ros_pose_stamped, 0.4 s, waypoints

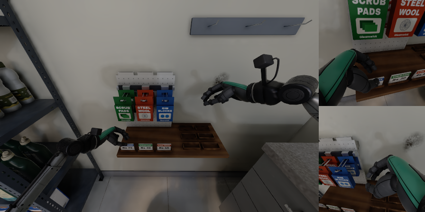R 546 -183 303, 20 70 -69, 98 -15 14, 13, tips 15 33 124, 23 60 125, 7 61 125, -10 40 66, -21 39 59. L 537 169 80, 13 -65 -75, -99 -8 -10, 20, tips 15 -29 125, 23 -65 126, 7 -65 125, -10 -40 66, -21 -39 60. Base. Head 0 22. Camera 175 0 515, 84 0 -54, 0 -100 0
right_pose: {position: {x: 0.5464, y: -0.1825, z: 0.3033}, orientation: {x: -0.679, y: -0.620, z: -0.335, w: 0.206}}
right_gripper: {position: 0.0125}
right_thumb: {thumb_x: 0.0147, thumb_y: 0.0332, thumb_z: 0.1241}
right_index: {index_x: 0.0233, index_y: 0.0604, index_z: 0.1253}
right_middle: {middle_x: 0.0068, middle_y: 0.0609, middle_z: 0.1252}
right_ring: {ring_x: -0.0097, ring_y: 0.0399, ring_z: 0.0659}
right_little: {little_x: -0.0212, little_y: 0.0389, little_z: 0.0594}
left_pose: {position: {x: 0.5370, y: 0.1686, z: 0.0800}, orientation: {x: 0.676, y: -0.647, z: 0.288, w: 0.201}}
left_gripper: {position: 0.0202}
left_thumb: {thumb_x: 0.0152, thumb_y: -0.0294, thumb_z: 0.1246}
left_index: {index_x: 0.0235, index_y: -0.0647, index_z: 0.1257}
left_middle: {middle_x: 0.0066, middle_y: -0.0646, middle_z: 0.1254}
left_ring: {ring_x: -0.0097, ring_y: -0.0399, ring_z: 0.0664}
left_little: {little_x: -0.0214, little_y: -0.0387, little_z: 0.0599}
base: {forward: 0.0000, left: 0.0000, turn_left: 0.000}
head: {pan: 0.001, tilt: 0.386}

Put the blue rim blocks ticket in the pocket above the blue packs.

right_pose: {position: {x: 0.5467, y: -0.1826, z: 0.3029}, orientation: {x: -0.680, y: -0.621, z: -0.333, w: 0.203}}
right_gripper: {position: 0.0124}
right_thumb: {thumb_x: 0.0146, thumb_y: 0.0330, thumb_z: 0.1241}
right_index: {index_x: 0.0225, index_y: 0.0597, index_z: 0.1253}
right_ring: {ring_x: -0.0098, ring_y: 0.0400, ring_z: 0.0661}
right_little: {little_x: -0.0210, little_y: 0.0389, little_z: 0.0595}
left_pose: {position: {x: 0.5380, y: 0.1691, z: 0.0476}, orientation: {x: 0.677, y: -0.648, z: 0.286, w: 0.199}}
left_gripper: {position: 0.0201}
left_thumb: {thumb_x: 0.0151, thumb_y: -0.0297, thumb_z: 0.1246}
left_index: {index_x: 0.0235, index_y: -0.0646, index_z: 0.1257}
left_middle: {middle_x: 0.0066, middle_y: -0.0641, middle_z: 0.1254}
left_ring: {ring_x: -0.0098, ring_y: -0.0399, ring_z: 0.0664}
left_little: {little_x: -0.0213, little_y: -0.0387, little_z: 0.0599}
base: {forward: 0.0001, left: 0.0000, turn_left: 0.000}
